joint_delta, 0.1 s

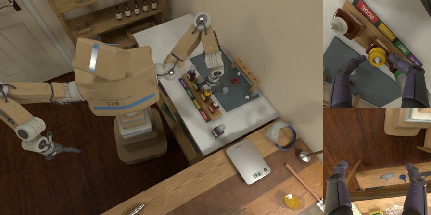R joints -13 140 24 126 -58 37 65, 301 -363 185, 0 0 -100, 0 100 0, 126, tips 0 -74 146, 0 74 147. L joints 44 137 -45 138 -69 26 166, 111 518 138, 0 1 -100, -55 -83 -1, 48, tips 0 33 146, 0 -32 146. Torso joints 475. Base. Camera 617 96 1145, -42 10 -90, 25 97 -1

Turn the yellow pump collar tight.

L499499499499500500501499t500498500i500502500 B500500500
